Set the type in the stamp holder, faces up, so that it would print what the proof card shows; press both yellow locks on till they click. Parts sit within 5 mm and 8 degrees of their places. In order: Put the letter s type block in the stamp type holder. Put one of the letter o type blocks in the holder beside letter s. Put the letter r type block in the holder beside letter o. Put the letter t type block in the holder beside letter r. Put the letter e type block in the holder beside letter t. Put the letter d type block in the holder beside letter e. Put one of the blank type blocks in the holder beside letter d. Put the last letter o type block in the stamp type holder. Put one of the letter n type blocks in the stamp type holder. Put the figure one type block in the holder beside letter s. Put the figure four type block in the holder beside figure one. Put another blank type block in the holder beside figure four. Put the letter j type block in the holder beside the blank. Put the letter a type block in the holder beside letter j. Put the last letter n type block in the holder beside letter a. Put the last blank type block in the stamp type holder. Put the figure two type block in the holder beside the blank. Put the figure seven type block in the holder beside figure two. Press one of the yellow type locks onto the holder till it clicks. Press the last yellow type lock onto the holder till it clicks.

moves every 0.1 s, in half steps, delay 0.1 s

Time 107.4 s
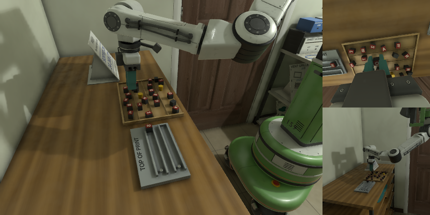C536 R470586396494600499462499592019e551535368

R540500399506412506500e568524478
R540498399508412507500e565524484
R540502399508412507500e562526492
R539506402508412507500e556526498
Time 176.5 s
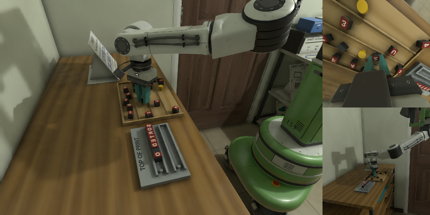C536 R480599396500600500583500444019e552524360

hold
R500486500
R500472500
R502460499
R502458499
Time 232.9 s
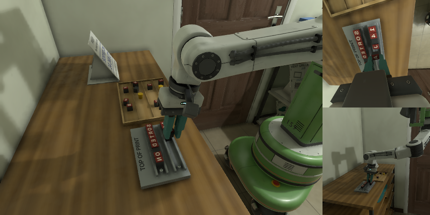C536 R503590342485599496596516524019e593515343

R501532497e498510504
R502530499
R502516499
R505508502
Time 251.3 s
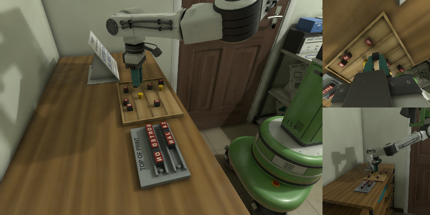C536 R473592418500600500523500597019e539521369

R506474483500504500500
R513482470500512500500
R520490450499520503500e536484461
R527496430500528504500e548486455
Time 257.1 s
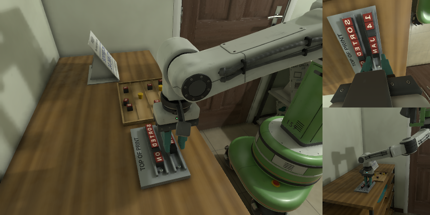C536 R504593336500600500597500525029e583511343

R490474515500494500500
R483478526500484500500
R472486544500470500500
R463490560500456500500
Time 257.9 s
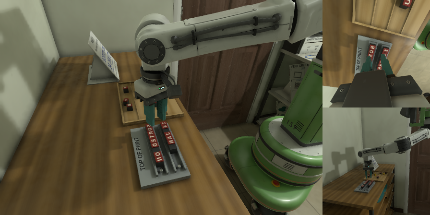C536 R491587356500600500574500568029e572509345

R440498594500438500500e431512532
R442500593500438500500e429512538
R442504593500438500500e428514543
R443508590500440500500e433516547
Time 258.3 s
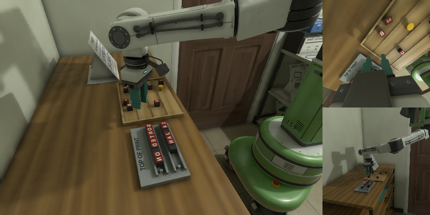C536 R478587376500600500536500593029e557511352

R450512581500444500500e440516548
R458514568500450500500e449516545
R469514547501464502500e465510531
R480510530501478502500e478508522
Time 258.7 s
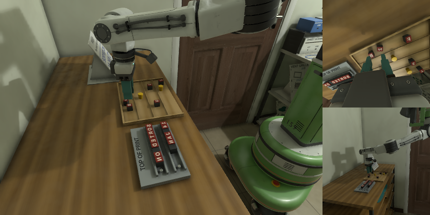C536 R467590393500600500497500600029e543515362

R492504514500488500500
R497502506
R500500500
hold
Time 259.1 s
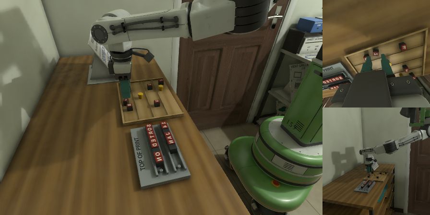C536 R465591396500600500490500599029e540516365

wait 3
R502508499
R504518500500498500500
R504522500
R502522499
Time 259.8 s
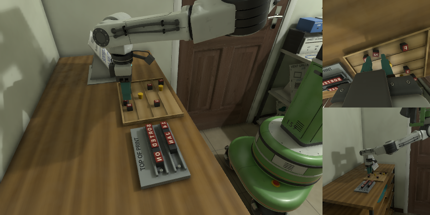C536 R466594395500600500489500599029e540517366

R501524502
R501524502
hold
R500504500
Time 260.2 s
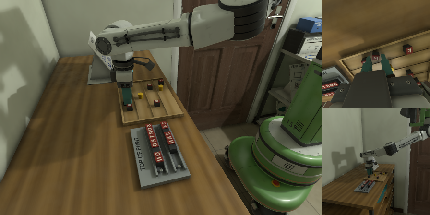C536 R466599395500600500489500599029e541520367

hold
R500500500500500500471
hold
hold
hold
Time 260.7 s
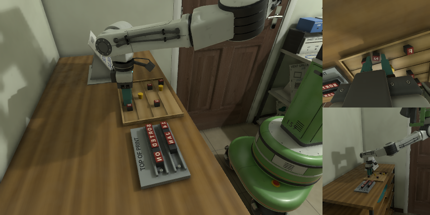C536 R466599395500600500489500599029e541520367

hold
hold
hold
hold
R500486500
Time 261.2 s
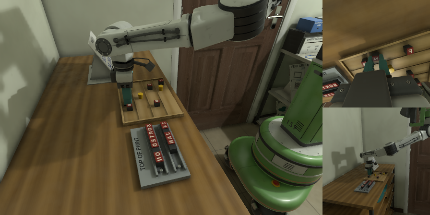C536 R466599395500600500489500599019e541520367

R500472500
R502460499
R502458499e499474487
R502462499
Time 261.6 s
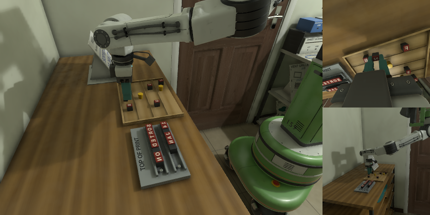C536 R466593395500600500489500599019e541518366

R504468495500502500500
R510474485500508500500
R516480472499516503500
R527490455499530503500
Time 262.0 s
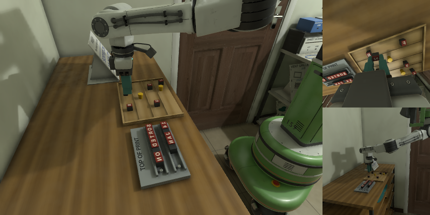C536 R467586393500600500493500600019e542514363

R538496437498544504500
R549498417498554505500e571488451
R557498406497558506500e585486447
R561500401496560505500e584484453
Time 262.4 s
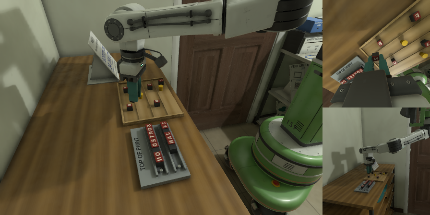C536 R476585378496600499527502596019e554512354

R561500401494562506500e585486459
R560500399494562506500e586488465
R560500399493560504500e581490472
R560502399491560505500e579492478
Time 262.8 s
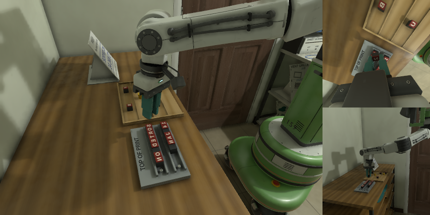C536 R490586356491600498566507574019e572509345

R559506402491560505500e575492483
R552510413491556505500
R542514428491550505500
R531514450493538504500
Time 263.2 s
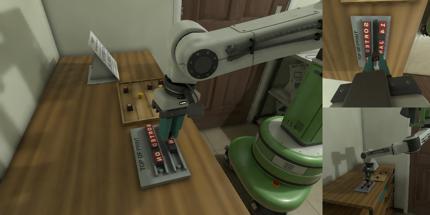C536 R502587337486599497591514540019e588508342

R521512468496524500500
R510506485497512499500
hold
hold
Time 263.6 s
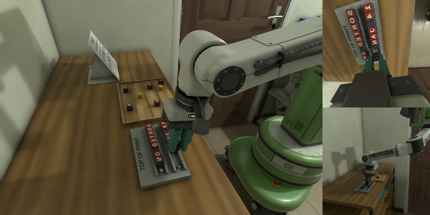C536 R506590331485599496596516525019e594509342

hold
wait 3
R500518500500500500504
R499534498
R498530501
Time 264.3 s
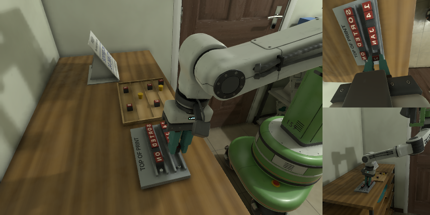C536 R506592331485599496596515525019e593510342

R501516502
R505506502
R507502501
hold
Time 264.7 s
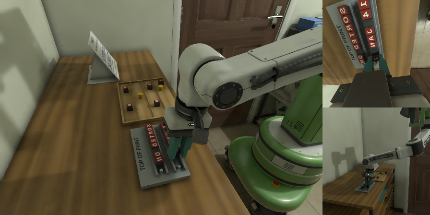C536 R506595331485599496596516525019e593513343

R503502501501500497500
R501506502502500492500
R499508503504500486500
R498508504505500481500e451490503
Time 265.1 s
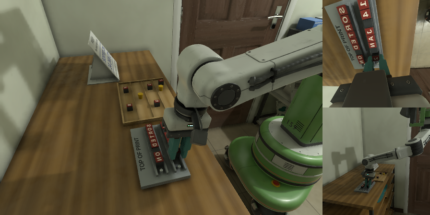C536 R506596331488599497596512525019e592513343

R496508505504500479500
R496504505504500486500
hold
R500498500500500500500
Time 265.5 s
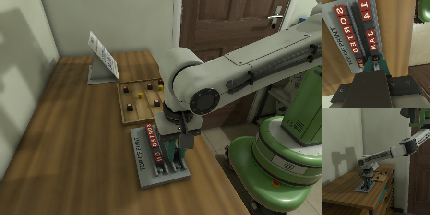C536 R505597331500600501597500525019e583511343

hold
R500500500500500500510
R500500500500500500507
hold
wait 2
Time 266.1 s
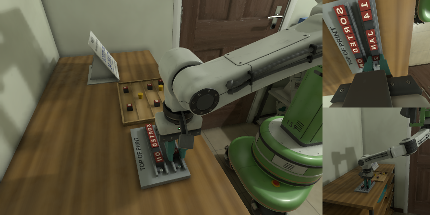C536 R505598331500600500597500525026e582512344

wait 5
R500498500
R500496500
R500492500
R500484500
R500474500
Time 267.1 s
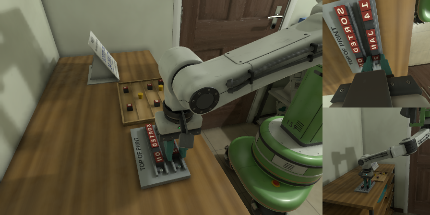C536 R505597331500600500597500525026e582511343

R499468503
R499470507
R499474519
R498480533500498500500
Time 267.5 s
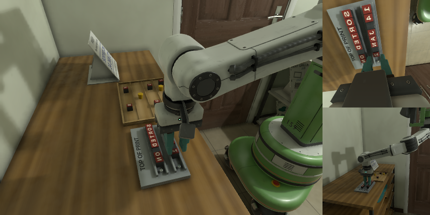C536 R505591332500600500597500525026e584508342

R495484556500496500500e496488498
R493488577500494500500e495488498
R492494599500494500500e485496502
R491498613500494500500e480504505
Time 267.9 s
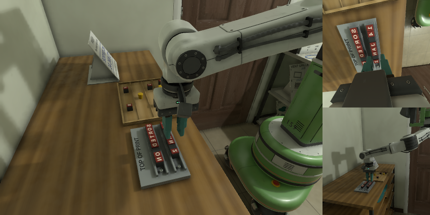C536 R504587343499600500596500528026e584506342

R489500619502492499500e470506508
R492500620502492499500
R490500621500492500500
R490500621500492500500
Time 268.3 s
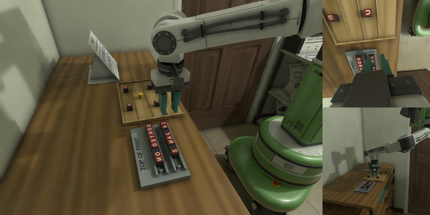C536 R502587368500600500594500533026e578507343

R489498619500492500500e441512522
R489498619500492500500e434508526
R489498619502492499500
R490500621502492499500
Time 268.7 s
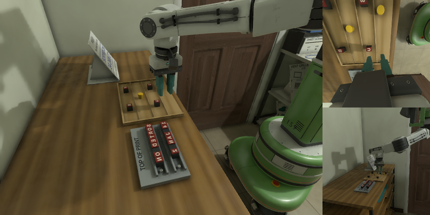C536 R499587394499600500592501539026e565510348

R490504621500492500500
R491510618500492500500e427522553
R492512603500492500500
R493514585500494500500
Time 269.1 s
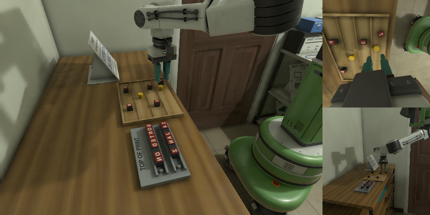C536 R496588420500600500590500544026e549515358

R495514560500496500500
R498510540
R497504520501498502500
R498502505
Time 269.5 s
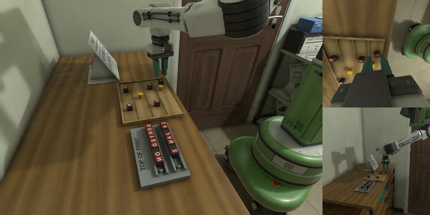C536 R495591434500600500588500547026e540519367

hold
hold
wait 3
R501516502500498500500
R501532502
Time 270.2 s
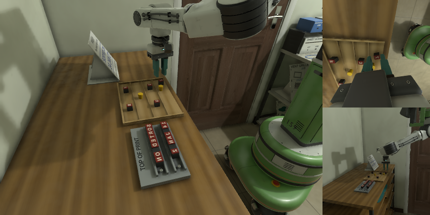C536 R495591435499600500588501548026e540519367

R501536502499498498500
R500528500
R500516500
hold
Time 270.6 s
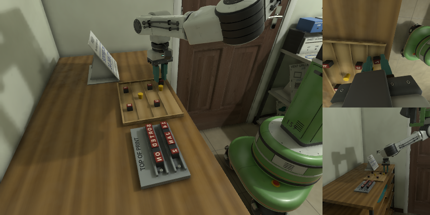C536 R495598435500600500587500549026e541523369

hold
R500500500501500502474
hold
hold
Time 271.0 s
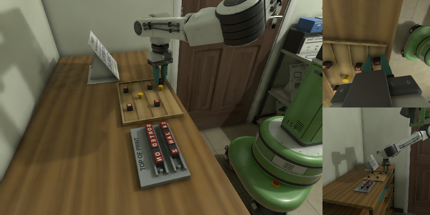C536 R495599435500600500587500549026e541523368

hold
hold
hold
hold
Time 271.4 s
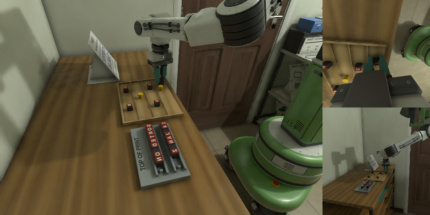C536 R495599435499600500587500549019e541523368

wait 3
R500486500e495486496
R500472500
R502462499
R502458499
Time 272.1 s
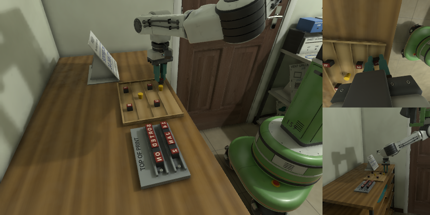C536 R495596435499600500587501549019e540521368

R501462497
R502468495499498498500
R502476483500488500500
R504482466500474500500
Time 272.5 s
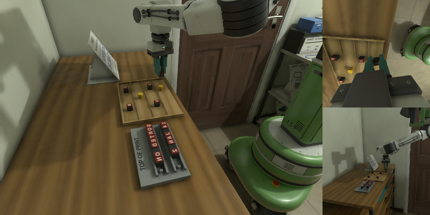C536 R495588434500600500587500550019e540518366

R506488441501454502500
R507494420500434504500e562504456
R511498397500418504500e580506450
R511500381500410504500e591510450
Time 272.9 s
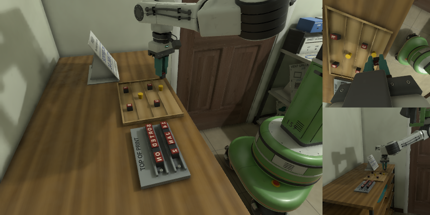C536 R496585423498600500566501575019e550518359

R512500376503408505500e597514456
R512500376503408505500e596516466
R512500376503408505500e590518476
R512500376503408505500e582516483
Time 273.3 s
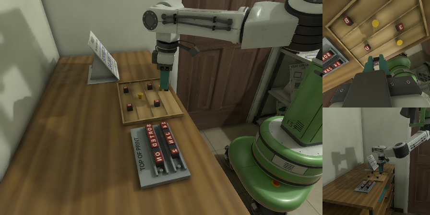C536 R499585396494600499503501600019e570521350

R512500376504406507500e576516489
R511500374506406506500e568516494
R511500374507408508500e557518500
R511500377507408508500e548518503
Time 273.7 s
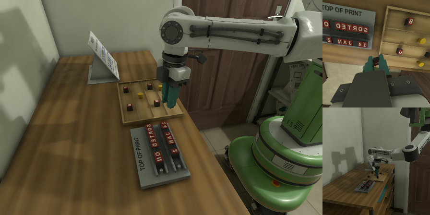C536 R502586369491600498438496578019e587524348

R511500377508408507500e537514504
R512506378508410507500e524514505
R511510390508416507500e517514506
R508514413508426507500e508514507
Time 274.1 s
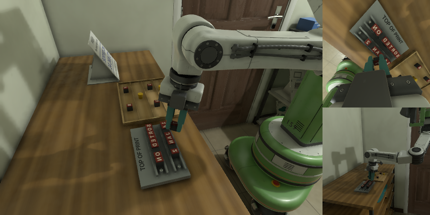C536 R505586342488599497403489520019e595528348

R506512437506446506500e503510505
R504510459502466503500e502506503
R503506480501482502500
R499502494
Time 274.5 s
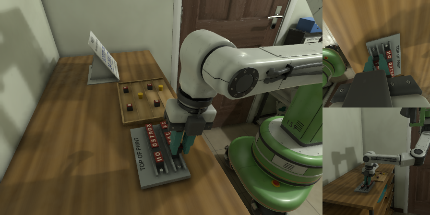C536 R507589327485599496404485478019e596530350

hold
hold
hold
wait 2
R501518502500500500504
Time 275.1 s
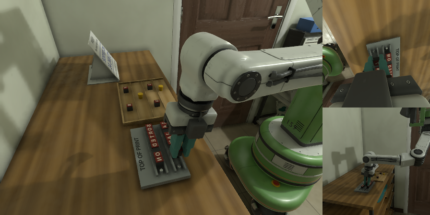C536 R507589327485599496404484475019e596530350

R501534502
R501530502
R503516501
R504506502
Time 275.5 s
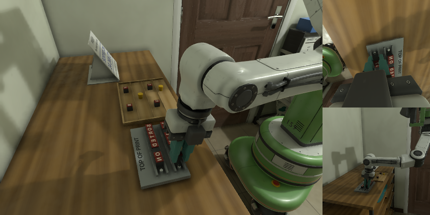C536 R507594327485599496404485475019e595532351

R505502502
R505500502
R504502500501500497500
R503506501503500489500
